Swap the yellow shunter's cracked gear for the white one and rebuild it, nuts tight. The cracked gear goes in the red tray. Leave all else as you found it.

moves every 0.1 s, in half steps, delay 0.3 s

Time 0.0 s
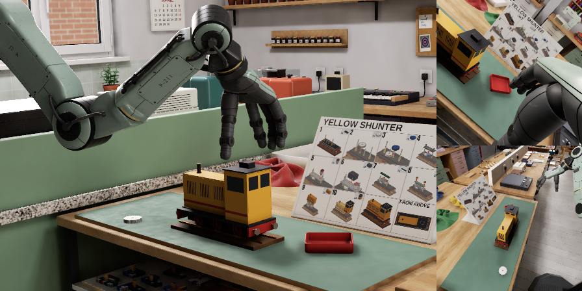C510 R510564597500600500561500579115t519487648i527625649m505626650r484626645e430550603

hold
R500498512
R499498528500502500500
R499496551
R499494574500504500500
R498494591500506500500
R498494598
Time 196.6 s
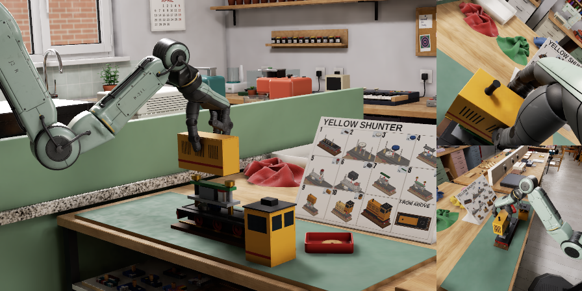C510 R491579696500600501573500568053t520520649i531592650m508592650r487552567e405568647

hold
hold
R513500498498502499500
R525504497
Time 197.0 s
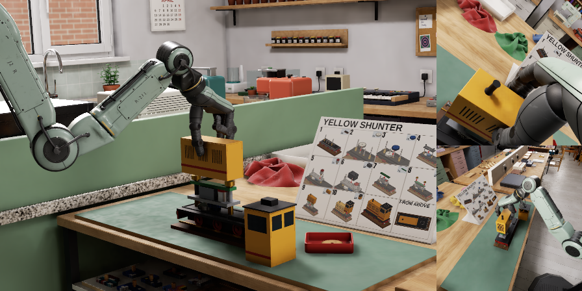C510 R492580692500600500573500568053t520520649i531592650m508592650r487552567e405568645

R528514496
R521524496501500498500
R511538497
R503552499
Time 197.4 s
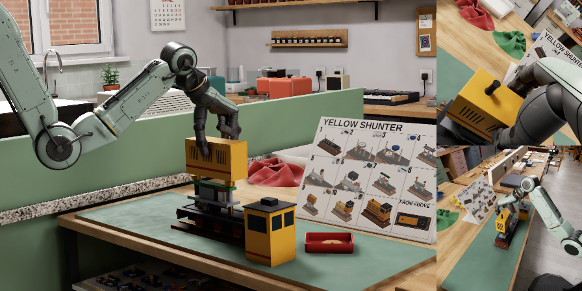C510 R496581692500600500574500568053t520520649i531592650m508592650r487552567e406568645

R497562501
R497564501
R492566498502500497500
R494548494508500491500t499518497
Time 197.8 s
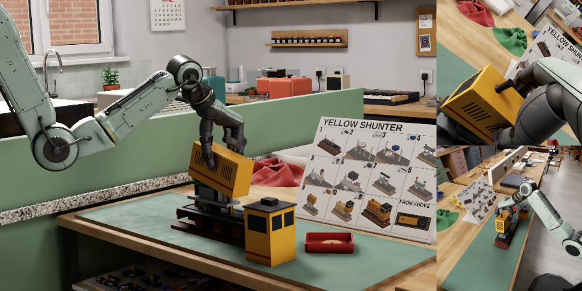C510 R499589691501600501574499568053t520521649i531592650m508593650r487552567e405568644

R494542494507500493500
R498538496
R498534499501500498500
R497536498
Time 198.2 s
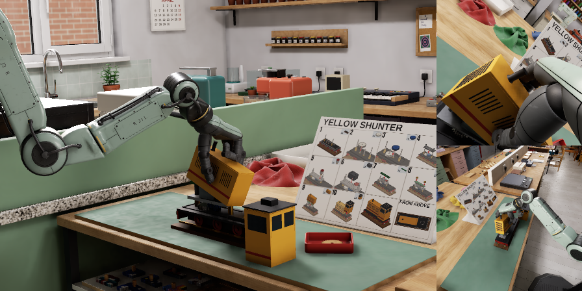C510 R498598691504600504573494568054t520519648i531592649m508592649r487552567e400570642

R495534497499500502500
R497536498497500505500
R499538502493500507500
R502540504492498509500
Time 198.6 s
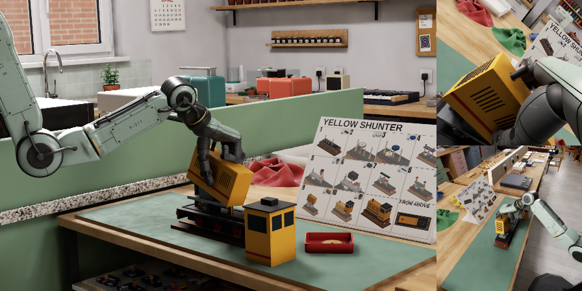C510 R498598691506600505574492567054t520518648i531592649m508592649r487552567e397571641

R501540503495498509500
hold
hold
R497528498
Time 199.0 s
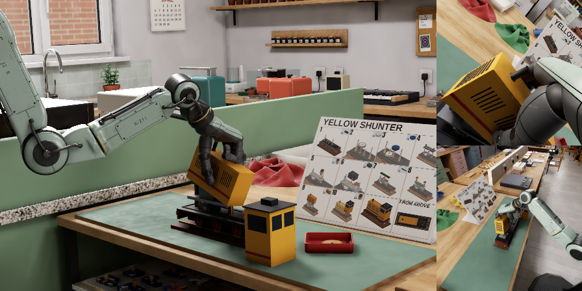C510 R498599691502600500574498568054t519518648i531591649m509591649r487552567e400570643

R498520499
R498510499500500500500
R498500499
R500490500
R500484500
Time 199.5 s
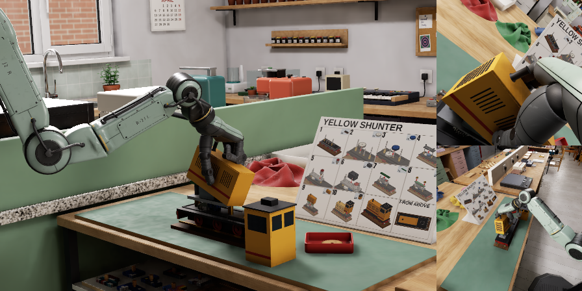C510 R498598691501600500574499568054t519518648i531591649m509591649r487552567e401570643

R500486500
hold
hold
hold
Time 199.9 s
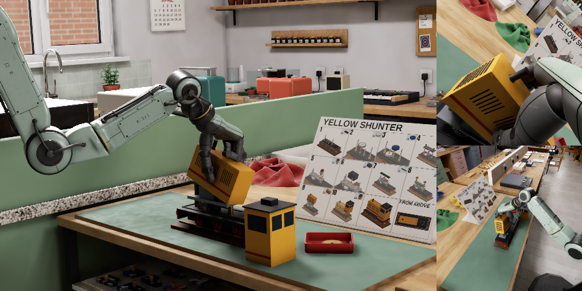C510 R498597691502600499574499567054t519518649i531591649m509592649r487552567e401570643

hold
hold
R493488500497500489500
R487480502495500481500
R483478501493500477500
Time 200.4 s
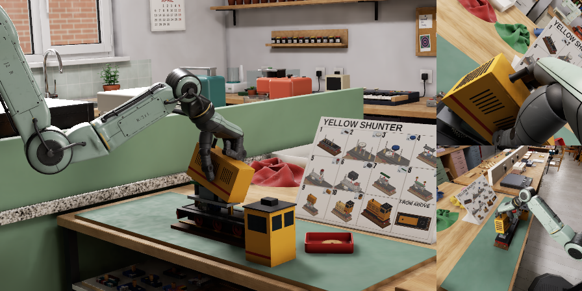C510 R498596691502600500574499568054t519518649i531591649m509592649r487552567e402570643

R482478498492500474500
R484478499492500474500
R486478501494500475500
R486480501493500477500
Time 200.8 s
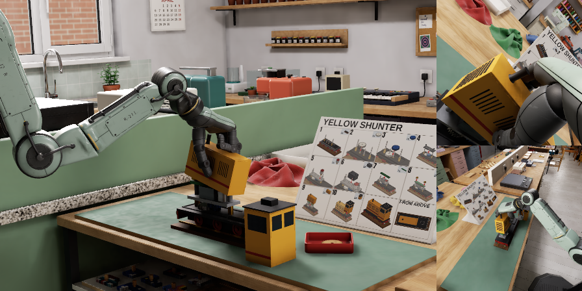C510 R496592691516599496573491568054t519518649i531591649m509592649r487552567e395571642

R486482501494500480500
R491488499497498486500
hold
R500500500500500500500
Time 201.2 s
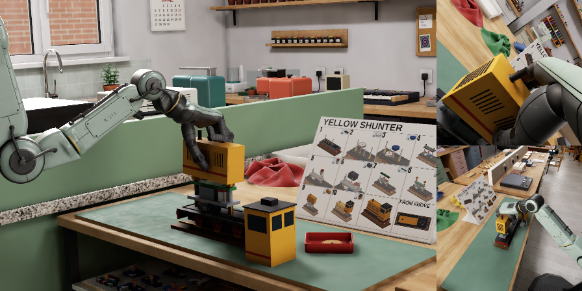C510 R494587691534594491571481568054t519518649i531591649m509592649r487552567e386574640

hold
hold
hold
hold
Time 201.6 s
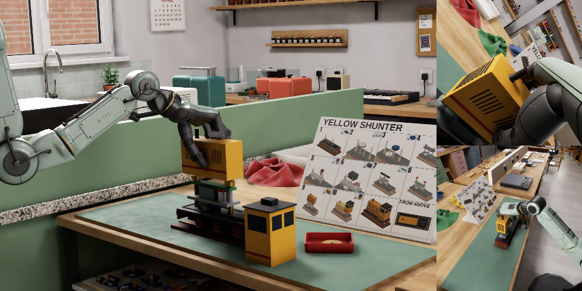C510 R493586691538592490569479569054t519518649i531591649m509592649r487552567e383574639

R500500500
R500502500
hold
hold
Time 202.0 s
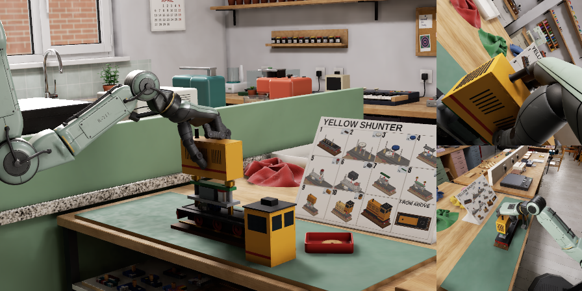C510 R493586691538592490569479569054t519518649i531591649m509592649r487552567e383574639

Rt502521497
hold
R500508500
R499522502499498502500
R497538501
R498548499
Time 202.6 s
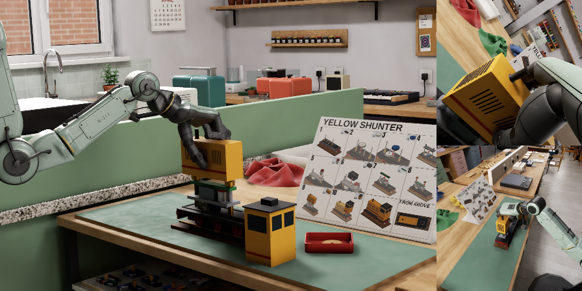C510 R493587691538592490569479569054t519518649i531591649m509592649r487552567e383574639

R498552499
R500554500503498499500
R498550499504498498500
R497538498507500493500
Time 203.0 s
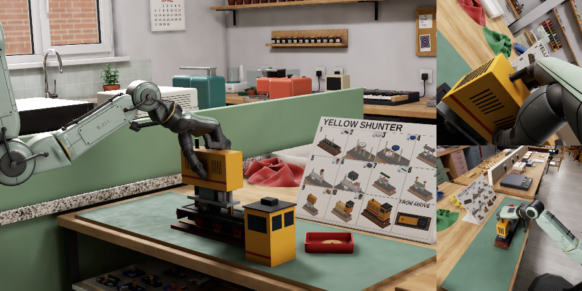C510 R493594691537592490569480570054t519518649i531591649m509592649r487552567e380574638

R497526498508500491500
R497518498
R499512497502500497500
R499508497
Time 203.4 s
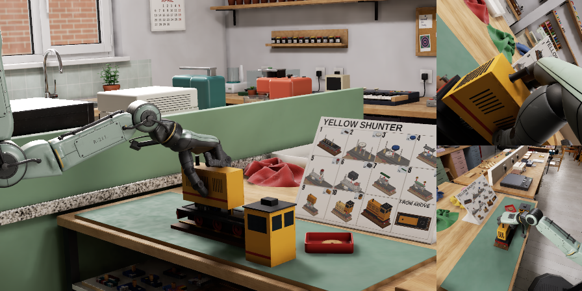C510 R493605691539592493568476569054t519518649i531591649m509592649r487552567e376575636

R497504498500500500500
R497500498498500503500
R497502501495500504500
R502504504493500507500
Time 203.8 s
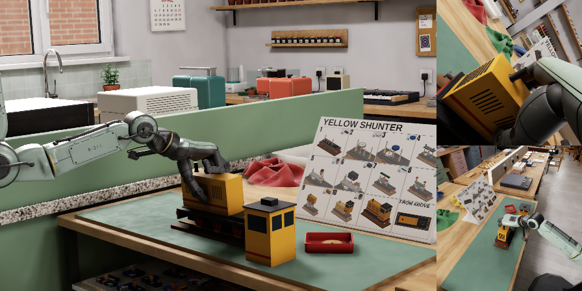C510 R493608691542591495567473569054t519518649i531591649m509592649r487552567e373575635

R502504504492500509500
hold
hold
R497500501
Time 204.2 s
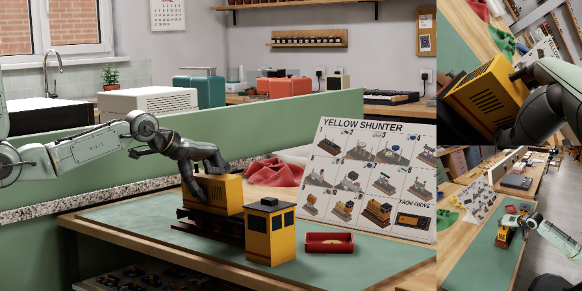C510 R493609691539592492568477570054t519518649i531591649m508592649r487552567e375575636

hold
Rt501510499i499495500m500495499
Rt501500500i500500501m500499500
Rt500499500i500501500m500501500
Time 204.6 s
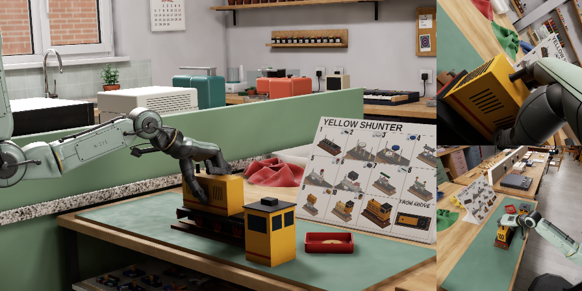C510 R493609691537592491569480570054t519518649i531591649m508592649r487552567e377575636

hold
Rt500499500i500501499m500501500
R498498499m500501500
R498496499t500495500i500505500m500505500r500500501
R500494500t500493500i500509500m500509500r500498505
R500488500t500492500i500511501m500510500r500498506
R500478500t500495500i500507500m500506500r500499506
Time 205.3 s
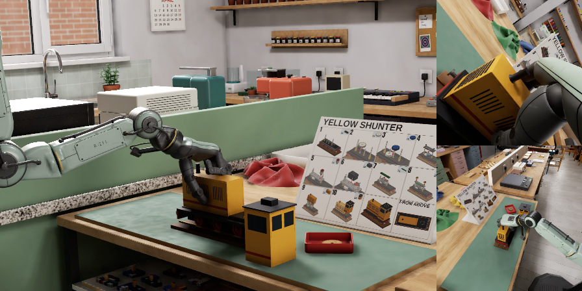C510 R493609691537592490569480570059t519516649i531594649m508594650r487552567e377575636

R500460500i500502500r500499506
R500440500r500499506
R502428501r500498505
R503430499
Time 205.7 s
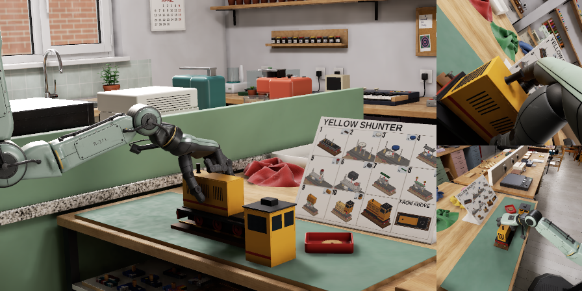C510 R492606691537592491568480570077t519508649i531604650m509604650r487550573e377575636

R507440485501500506500
R518454464503502511500
R530468441503502514500
R538480420503500514500
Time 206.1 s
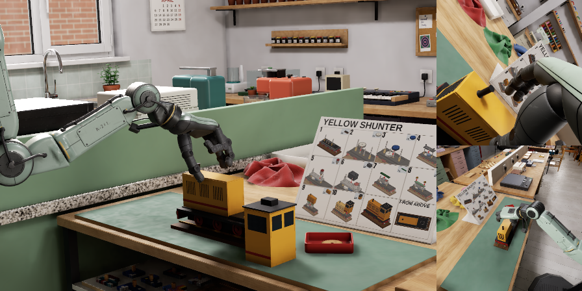C510 R493592691537592491568480570077t519508649i531604650m509604650r487548579e381574638

R541490408504500517500
R542498406504502517500
R542506409504502517500
R542510409504502517500
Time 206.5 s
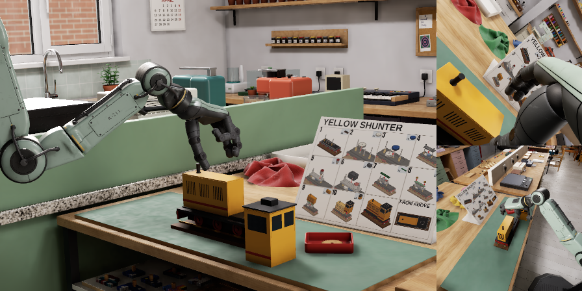C510 R498584679529595493570484569077t519508649i531604650m509604650r487548579e389573639

R543512407502502515500
R541514408502500515500
R540516412502500515500
R538520415502502515500
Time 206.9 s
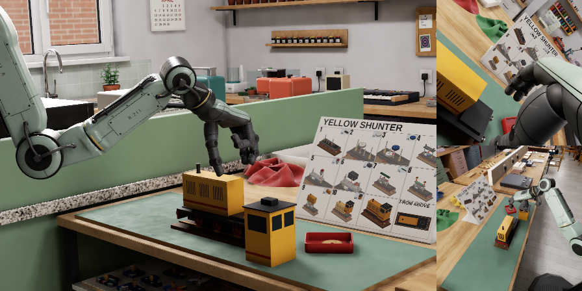C510 R506585659516599497572490569077t519508649i531604650m509604650r487548579e402570634

R531520430502502513500
R522514450502500508500
R512508472500500504500
hold
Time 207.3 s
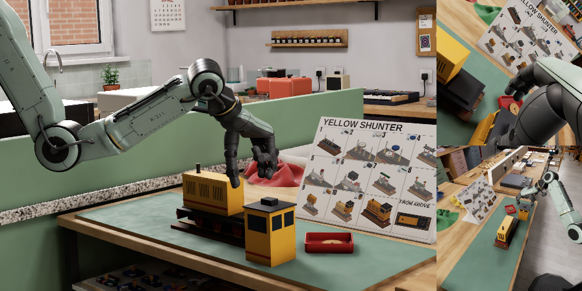C510 R515589639504600499573497568077t519508649i531604650m509604650r487548579e415565627

hold
R499500502
hold
R506506501t500497500i500504500m500504500
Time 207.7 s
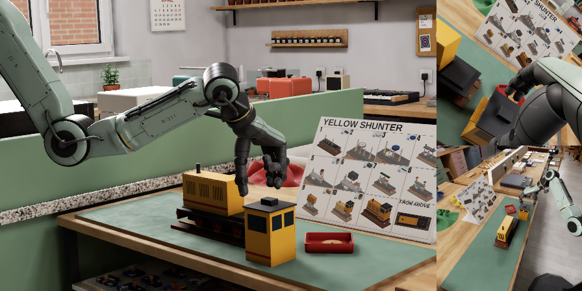C510 R518591632500600500573500568077t519508649i531604650m509604650r487548579e420562624

R520516505t500493500i500507500m500507500
R525532509t500490500i500510500m500510500
R522550506500502500500t501489500i500510500m500511500
R512556503i500507500
